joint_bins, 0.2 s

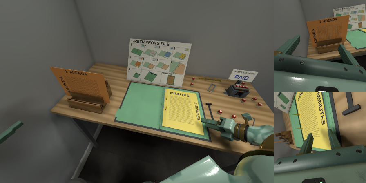R joints -49 23 46 123 -106 55 -6, 258 -455 44, 75 23 -62, -40 -58 -71, 43. L joints -6 51 15 116 -75 40 -89, 487 321 233, 75 -65 -7, -63 -69 -35, 110. Torso joints 331. Base. Head -22 46. Camera 143 -30 547, 65 -26 -72, -37 -93 0

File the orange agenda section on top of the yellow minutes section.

128 128 128 129 126 127 129 99 128 128 128 128 128 128 128 255 128 128 128 128 128 128
